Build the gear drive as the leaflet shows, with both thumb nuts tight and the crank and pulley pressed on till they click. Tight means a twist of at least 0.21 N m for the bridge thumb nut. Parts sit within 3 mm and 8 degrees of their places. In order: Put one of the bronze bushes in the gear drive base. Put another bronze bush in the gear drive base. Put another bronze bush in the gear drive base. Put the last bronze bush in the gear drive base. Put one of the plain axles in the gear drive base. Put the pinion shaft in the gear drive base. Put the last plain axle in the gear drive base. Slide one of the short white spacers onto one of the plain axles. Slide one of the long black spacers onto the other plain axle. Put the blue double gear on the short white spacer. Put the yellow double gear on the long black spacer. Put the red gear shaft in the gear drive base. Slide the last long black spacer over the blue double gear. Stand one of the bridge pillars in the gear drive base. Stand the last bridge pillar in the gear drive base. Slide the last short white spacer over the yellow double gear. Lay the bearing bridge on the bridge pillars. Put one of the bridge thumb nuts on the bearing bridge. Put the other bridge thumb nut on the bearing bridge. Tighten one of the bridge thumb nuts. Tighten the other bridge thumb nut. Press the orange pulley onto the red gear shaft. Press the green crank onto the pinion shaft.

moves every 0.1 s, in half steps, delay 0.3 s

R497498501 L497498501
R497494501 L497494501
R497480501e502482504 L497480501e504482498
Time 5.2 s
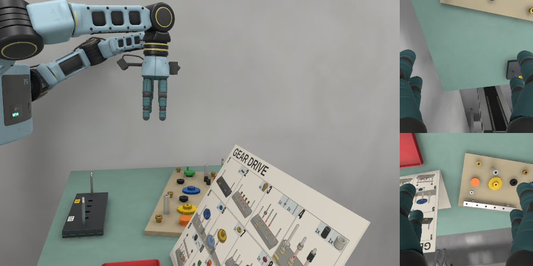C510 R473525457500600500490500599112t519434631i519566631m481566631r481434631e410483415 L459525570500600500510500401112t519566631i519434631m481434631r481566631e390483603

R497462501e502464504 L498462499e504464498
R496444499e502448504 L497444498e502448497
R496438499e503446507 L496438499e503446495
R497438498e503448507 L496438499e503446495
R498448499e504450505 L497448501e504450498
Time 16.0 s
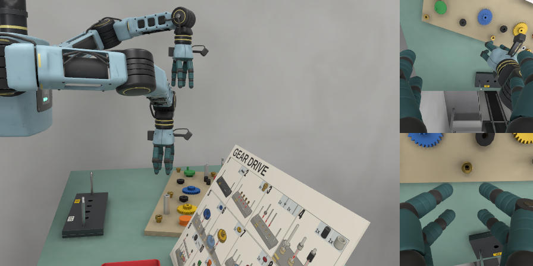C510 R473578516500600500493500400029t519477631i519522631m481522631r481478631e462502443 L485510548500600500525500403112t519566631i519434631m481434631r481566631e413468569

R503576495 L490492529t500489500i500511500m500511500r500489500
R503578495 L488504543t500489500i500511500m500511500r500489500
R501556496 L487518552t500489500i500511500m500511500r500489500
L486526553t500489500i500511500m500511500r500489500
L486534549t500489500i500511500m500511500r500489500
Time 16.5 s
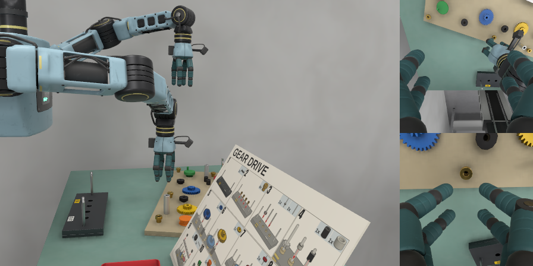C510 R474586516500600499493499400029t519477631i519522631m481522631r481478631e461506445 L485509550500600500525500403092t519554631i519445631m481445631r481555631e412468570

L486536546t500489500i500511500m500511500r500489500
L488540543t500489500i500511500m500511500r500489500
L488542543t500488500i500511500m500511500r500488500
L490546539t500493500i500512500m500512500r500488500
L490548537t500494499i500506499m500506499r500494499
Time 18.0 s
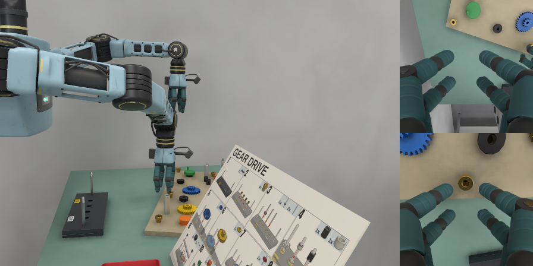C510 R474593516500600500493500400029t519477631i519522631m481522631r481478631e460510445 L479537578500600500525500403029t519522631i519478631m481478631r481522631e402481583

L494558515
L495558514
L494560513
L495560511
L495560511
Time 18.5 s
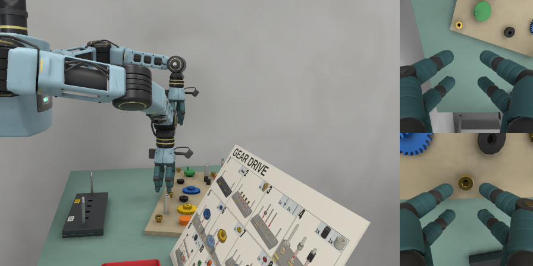C510 R474593516500600500493500400029t519477631i519522631m481522631r481478631e460510445 L478549583500600500525500403029t519523631i519478631m481478631r481523631e401486585

L494560508
L496560507
L497560505
L498560503e515520496
L497560501e516518494
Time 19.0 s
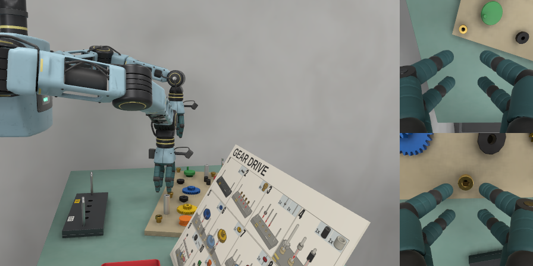C510 R474593516500600500493500400029t519477631i519522631m481522631r481478631e460510445 L477563586499600500525500403029t519523631i519478631m481478631r481523631e402491585

L498552499e514512493
L498542499e511516495
L498524499e507512497
Le504506498
hold
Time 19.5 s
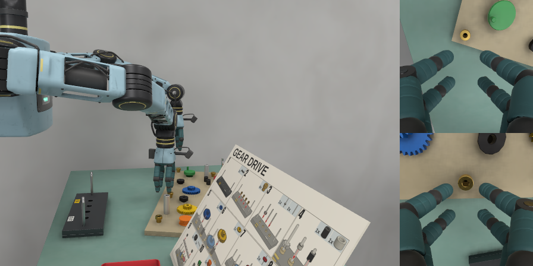C510 R474593516500600500493500400029t519477631i519522631m481522631r481478631e460510445 L477576587499600500525500403029t519523631i519478631m481478631r481523631e405495585

hold
hold
hold
hold
L498496496
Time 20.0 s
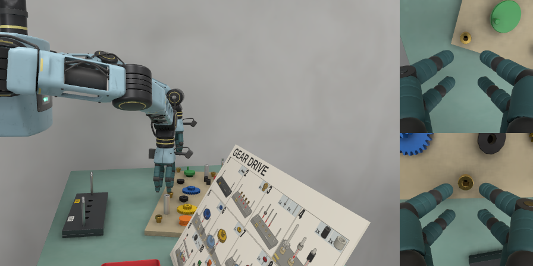C510 R474593516500600500493500400029t519477631i519522631m481522631r481478631e460510445 L477580587500600500525500403029t519523631i519478631m481478631r481523631e405496584

L496494495
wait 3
R498516499 L500548500
R498530499t500504501i500494500m500494500r500506500 L499590502
R498532499e489520509 L497588501e521554490
R498520499t500505500i500494500m500494500r500506500e492516504 L497548501
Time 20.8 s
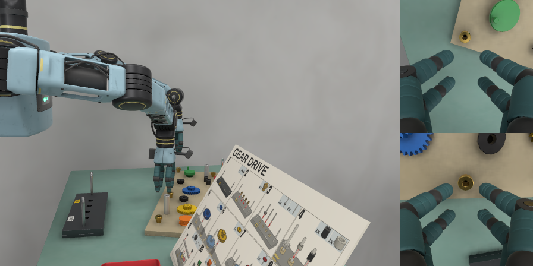C510 R474593516500600500493500400029t519477631i519522631m481522631r481478631e460510445 L477579587500600500525500403029t519523631i519478631m481478631r481523631e405496585

Rt500506500i500496500m500496500r500505500e496508502
R498500496t500504499i500494498m500494498r500506498 L497500498
Rt500507497i500488495m500489495r500511495
Rt500510495i500482492m500485493r500515493
Rt500510496
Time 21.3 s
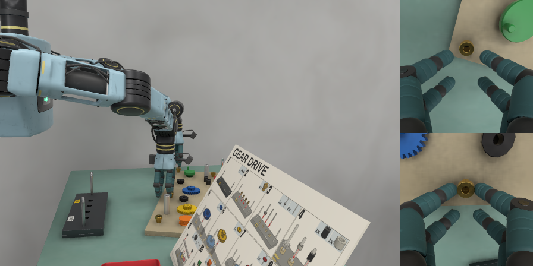C510 R474598516500600500493500400018t519482631i519517631m481516631r481483631e459513447 L477592588499600500525500403029t519523631i519478631m481478631r481523631e408503583

Rm500492497r500507497
hold
hold
R498494496
R498488496
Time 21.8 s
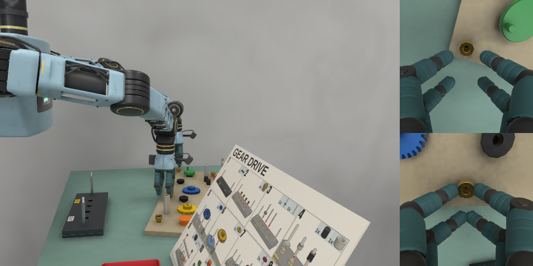C510 R474598516500600500493500400014t519485630i519515631m481506627r481494627e459514447 L477592587500600500525500403029t519523631i519478631m481478631r481523631e408503583

R497470498
R491448496500498500500
R466418486502488501500
R433398474500476500500
R399402463500464500500
R379420457499458502500
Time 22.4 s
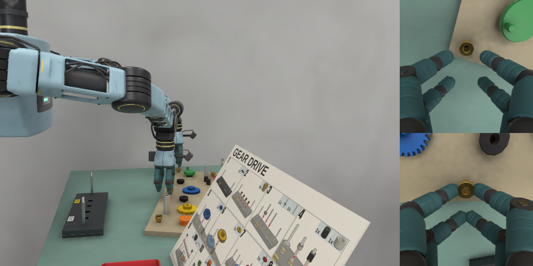C510 R474594516500600500493500400014t519485630i519515631m481506628r481494627e460511445 L477592588500600500525500403029t519523631i519478631m481478631r481523631e408503583

R370442453499454502500
R368456452499452502500
R367468451499452502500
R365478453496452502500
R365488453496452502500e488480521
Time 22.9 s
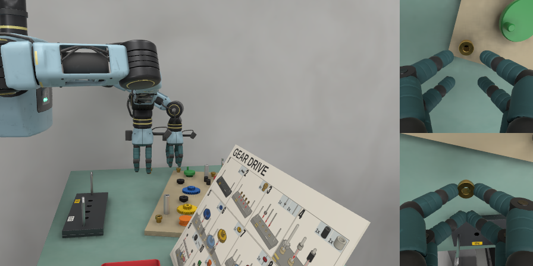C510 R457577510501600501514501401014t519485630i519515631m481506628r481494628e465496437 L477592587500600500525500403029t519523631i519478631m481478631r481523631e408503583

R369500455498452503500
R387514460499460502500
R411526467499468502500
R447524479
hold
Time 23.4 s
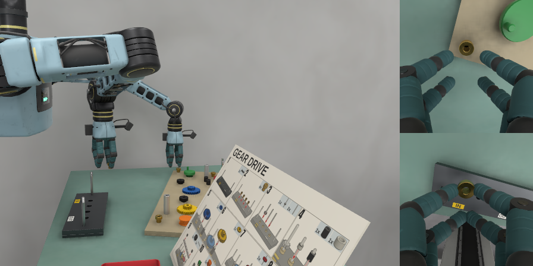C510 R426571500501600501551500414014t519485630i519515631m481506628r481494628e464491439 L477592587500600500525500403029t519523631i519478631m481478631r481523631e408503583

hold
hold
hold
R499554494
R500602493
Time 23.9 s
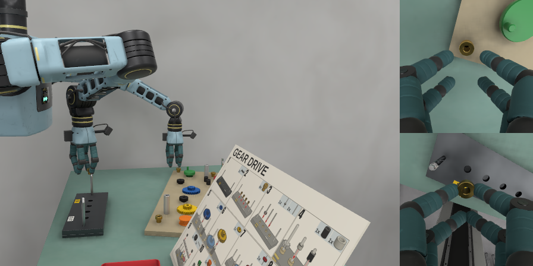C510 R415575496500600500562500422014t519485630i519515631m481506628r481494628e462492443 L477592587500600500525500403029t519523631i519478631m481478631r481523631e408503583

R498598492500498500500
R499554494
hold
hold
hold
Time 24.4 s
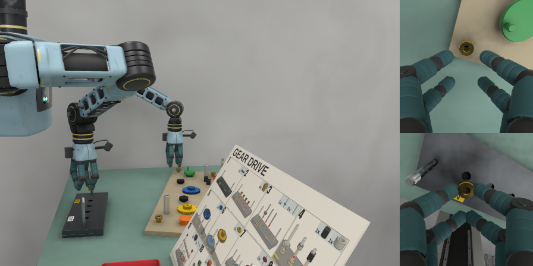C510 R415588495500600499562500422014t519485630i519515631m481506628r481494628e461498445 L477592587500600500525500403029t519523631i519478631m481478631r481523631e408503583

R498510499
R498522499498500499500
R498530499
R498528496e498526503
R499520497e499532497
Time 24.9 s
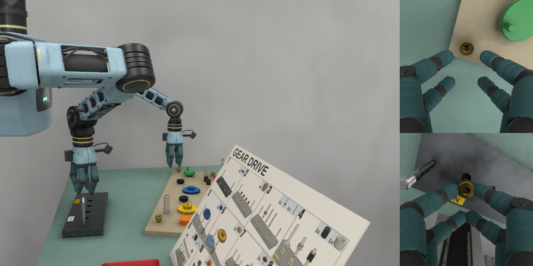C510 R415591495500600500563500422014t519485630i519515631m481506628r481494628e461499446 L477592587500600500525500403029t519523631i519478631m481478631r481523631e408502583

R498514496e502530494 Le503502499
R499508497e499522497
R499508497501500498500
R498504499
hold
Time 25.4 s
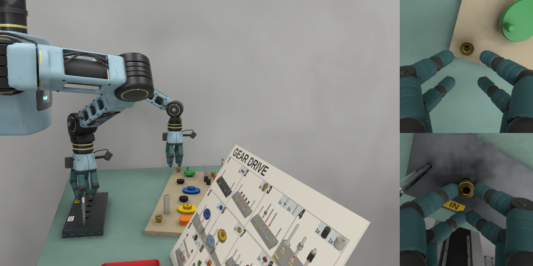C510 R415596495500600499563499422014t519485630i519515631m481506628r481494628e460504446 L477592587500600500525500403029t519523631i519478631m481478631r481523631e408502583

hold
hold
R499502497e503508495 L498506496
R499504497t500507498i500487495m500495498r500505498e502520494 L499514497
Rt500502499i500496498m500498499r500502499 L498524499
Rt500499500i500501500m500501500r500499500 L498526499t500496500i500504500m500504500r500495500
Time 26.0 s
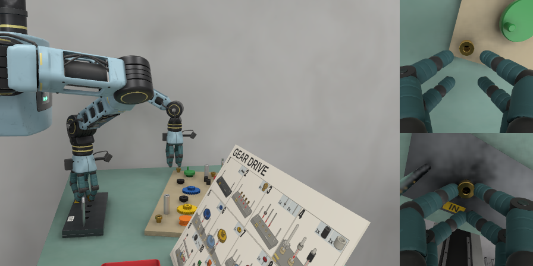C510 R415597495501600499563499422014t519485630i519515631m481506628r481494628e460506446 L477592588500600500525500403029t519523631i519478631m481478631r481523631e408502583

Rt500497500i500503500m500503500r500497500 L497524498
Rt500496500i500505500m500505500r500495500 L497514498t500496500i500504500m500504500r500495500
Rr500496500 L499506497t500496500i500504500m500504500r500495500
R498496499m500508501r500493501 L499500497t500496500i500504500m500504500r500496500
R498482499i500502500m500509502r500492502 Lt500496500i500504500m500504500r500497500
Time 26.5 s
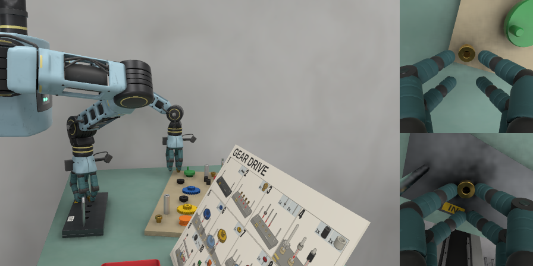C510 R415597495501600499563499422018t519483630i519517631m481507628r481492628e461508445 L477597588500600500525500403024t519520631i519480631m481480631r481520631e409505582

R499462497t500499500m500508502r500492502 Li500504499m500504499r500495499
R499438497m500506502r500494502 Lt500495498i500510496m500509497r500490496
R499420497 Lt500491496i500516493m500513494r500486493
R501408496r500498501 Li500515494r500489495
R510402492t500500501 Lt500490496i500516494m500508497r500492497
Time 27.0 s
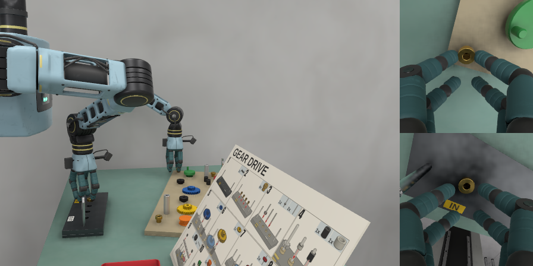C510 R415596495501600499563499422025t519480630i519521631m481516629r481484629e461507445 L477598587500600500525500403016t519516631i519484631m481485631r481515631e410506582

R544408474 L499494497
R580420457m500501500 L498488496
R611442440r500499500 L498470496
R626460431499500502500 L493454488
R631476427 L475444452
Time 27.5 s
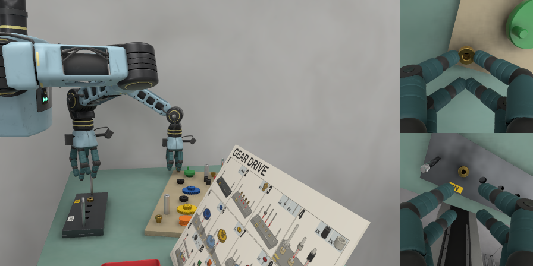C510 R417576494501600500563499422026t519479631i519521631m481521631r481479631e464497439 L477598588500600500525500403013t519515630i519485630m481493628r481505627e410506582

R633486428 L452444410
R634498426500500500500 L434454376
R630510429 L425466360
R611524440 L424478355
R583534452 L423484354e491500503
